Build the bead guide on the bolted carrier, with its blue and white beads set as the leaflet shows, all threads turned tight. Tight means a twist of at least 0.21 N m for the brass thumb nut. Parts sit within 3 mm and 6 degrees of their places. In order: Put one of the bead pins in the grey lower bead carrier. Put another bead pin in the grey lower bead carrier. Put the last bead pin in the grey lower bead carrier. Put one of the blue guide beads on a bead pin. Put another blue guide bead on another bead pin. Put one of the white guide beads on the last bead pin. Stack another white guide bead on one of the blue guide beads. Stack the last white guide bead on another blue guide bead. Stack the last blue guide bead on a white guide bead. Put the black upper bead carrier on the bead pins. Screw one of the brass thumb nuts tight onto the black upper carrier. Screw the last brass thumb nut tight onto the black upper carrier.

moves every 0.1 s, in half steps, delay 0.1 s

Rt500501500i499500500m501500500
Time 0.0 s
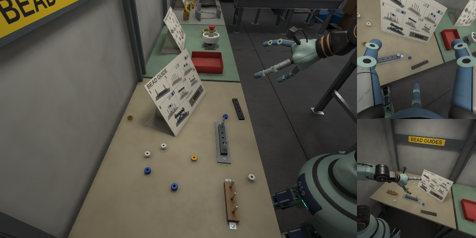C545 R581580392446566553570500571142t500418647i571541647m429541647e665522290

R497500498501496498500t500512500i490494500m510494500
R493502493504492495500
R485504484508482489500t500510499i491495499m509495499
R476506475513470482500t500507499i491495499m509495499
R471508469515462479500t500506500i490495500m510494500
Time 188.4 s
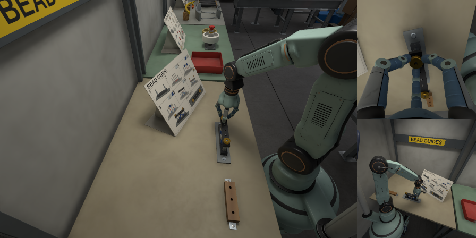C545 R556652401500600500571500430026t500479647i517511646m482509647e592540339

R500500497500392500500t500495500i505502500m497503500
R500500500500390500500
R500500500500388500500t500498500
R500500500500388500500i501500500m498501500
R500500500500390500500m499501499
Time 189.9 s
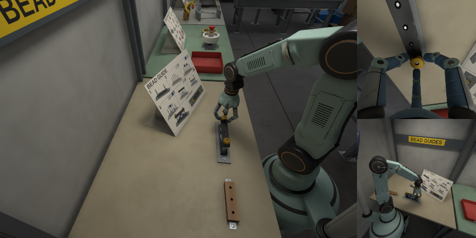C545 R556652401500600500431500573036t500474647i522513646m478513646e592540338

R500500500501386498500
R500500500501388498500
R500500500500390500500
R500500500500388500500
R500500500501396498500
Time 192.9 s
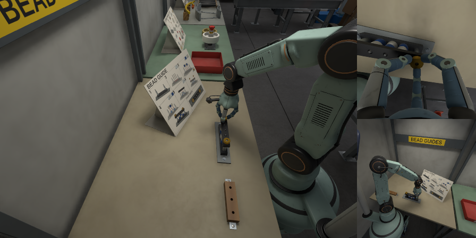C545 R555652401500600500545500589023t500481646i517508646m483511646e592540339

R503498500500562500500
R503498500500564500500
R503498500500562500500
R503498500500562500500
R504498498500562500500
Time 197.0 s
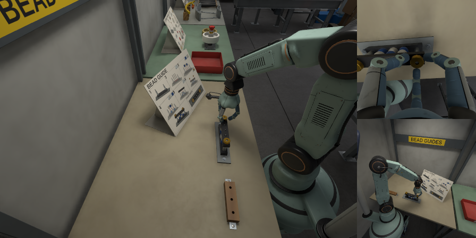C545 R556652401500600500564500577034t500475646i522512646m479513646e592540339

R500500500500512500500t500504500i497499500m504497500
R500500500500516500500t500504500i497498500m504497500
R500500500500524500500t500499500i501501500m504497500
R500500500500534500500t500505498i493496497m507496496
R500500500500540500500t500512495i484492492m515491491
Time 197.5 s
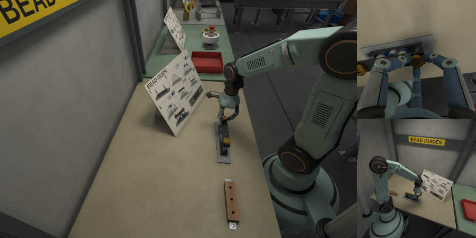C545 R556652401500600500574500567027t500479647i520511647m483510647e592540339

R500500500500540500500t500513494i483491491m515490490
R500500500500540500500t500513494i482492491m515488491
R499500502500540500500t500515493i479492490m516486490
R499500502500540500500t500517492i476493488m517484488
R499498502500540500500t500518491i474493487m517481487
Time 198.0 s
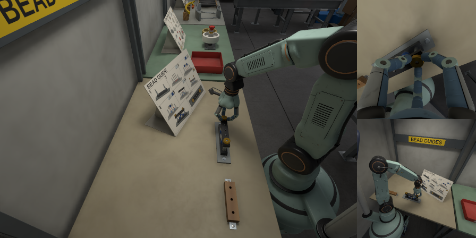C545 R556652401500600500592500539024t500480646i521507646m487512645e592540339

R500498503500532500500i473495487m515479487
R500500500500522500500i474497487m515477486
R501500498500516500500i475499488m515476486
R501498498500514500500i474500488m514475486
R501498498500514500500i474501488m514474486
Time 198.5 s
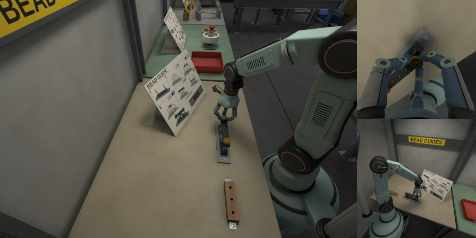C545 R555652401500600500599500512023t500480646i519504645m488515646e592540339

R500500497500514500500m513473485
R500500497500514500500
R500500497500514500500i477495488m513472485
R500500500500514500500i476495488m516479486
R500500500500514500500
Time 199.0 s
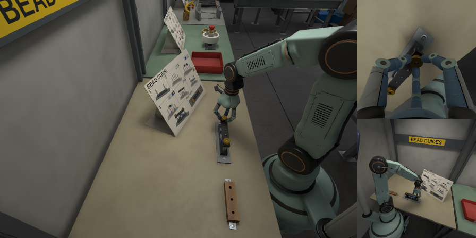C545 R556652401500600500600500500023t500480646i518509645m484508646e592540339

R500500500500498500500
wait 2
Rm518482486
hold
Rt500513494i484494492m514489491
Rt500504498i495499498m504496498
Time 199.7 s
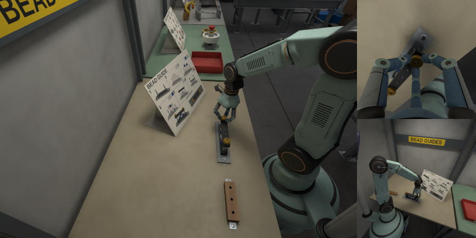C545 R556652401500600500600500499023t500480646i518510645m483508646e592540339

Rt500499500i501501500m499500500
Rt500497500i502502500m497501500
R500500500t500495500i504503500m494502500
Rt500483500i514510500m483510500
Rt500485500i513508500m486509500
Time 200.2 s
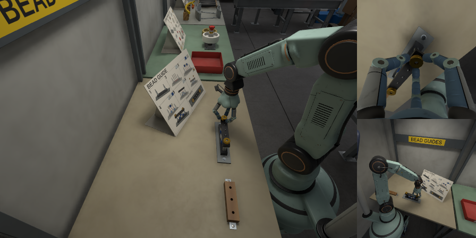C545 R556652401500600500600500498033t500475646i522512646m479510646e592540339

Rt500491500i509505501m491507500
hold
hold
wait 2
R500496500
R500480500
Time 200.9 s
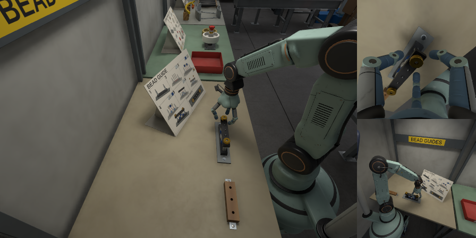C545 R556652401500600500600500498060t500462646i533519647m467519646e592540339

R500460500
R500434500
R500410500
R500398500
R500400500
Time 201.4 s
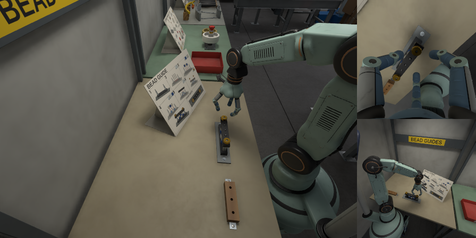C545 R556635401500600500600500498060t500462646i533519647m467519646e596540332

R500410500
R500428500
R500450500
R500470500
R500486500
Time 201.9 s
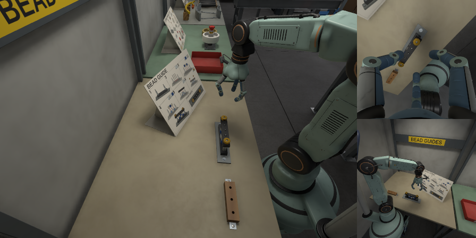C545 R556616401500600500600500498060t500462646i533519647m467519646e599540327

R500496500
hold
hold
hold
hold
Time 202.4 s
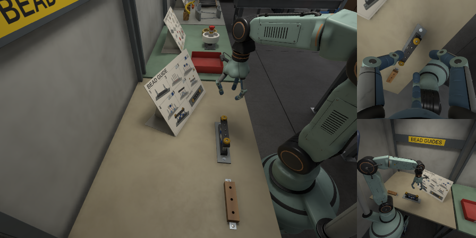C545 R556614401500600500600500498060t500462646i533519647m467519646e599540326

hold
hold
hold
hold
hold
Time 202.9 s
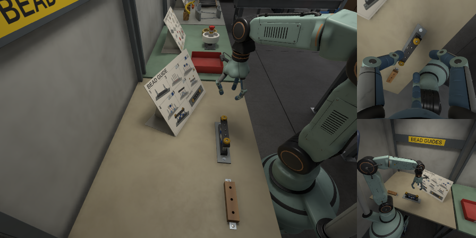C545 R556614401500600500600500498060t500462646i533519647m467519646e599540326

done
